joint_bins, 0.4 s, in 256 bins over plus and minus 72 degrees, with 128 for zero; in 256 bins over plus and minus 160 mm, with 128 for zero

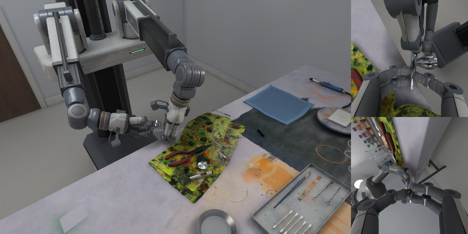R joints 14 69 79 78 -68 99, 624 -84 33, 49 82 -31, -51 -2 -86, 4, tips 0 -12 130, 12 11 131, -12 8 131. L joints -14 86 259 18 -96 -17, 654 -55 12, -23 -26 -94, -85 53 6, 1, tips 0 13 130, 12 -5 130, -12 -5 130. Torso joints 596. Camera 1149 -351 543, -65 44 -62, 59 81 -3

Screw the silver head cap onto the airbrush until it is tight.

128 128 128 128 128 128 0 128 135 123 128 119 123 128 123 124 128 128 128 128 128 128 0 128 128 128 128 128 128 128 128 128 128
